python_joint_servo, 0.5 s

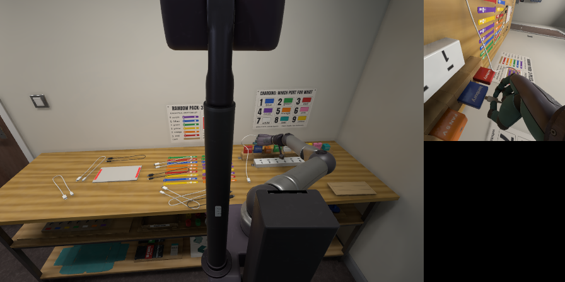R joints 53 91 71 55 -7 44 -158, 770 -152 122, 86 7 -50, -8 100 1, 2, tips 18 35 107, 19 58 108, 7 45 63, -10 43 56, -22 42 51. Torso joints 722. Base. Camera -361 164 823, 85 0 -52, 0 -100 0
arm.servo_j([0.929, 1.581, 1.245, 0.955, -0.124, 0.760, -2.766])
arm.gripper.move(0.002)
arm.move_thumb(0.018, 0.035, 0.107)
arm.move_index(0.019, 0.058, 0.108)
arm.move_middle(0.007, 0.045, 0.063)
arm.move_ring(-0.010, 0.043, 0.056)
arm.move_little(-0.022, 0.042, 0.051)
torso.move(0.722)
base.move(0.000, 0.000, 0.000)

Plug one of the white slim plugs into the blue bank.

arm.servo_j([0.927, 1.593, 1.244, 0.949, -0.126, 0.760, -2.774])
arm.gripper.move(0.000)
arm.move_thumb(0.022, 0.054, 0.096)
arm.move_index(0.022, 0.040, 0.095)
arm.move_ring(-0.010, 0.043, 0.055)
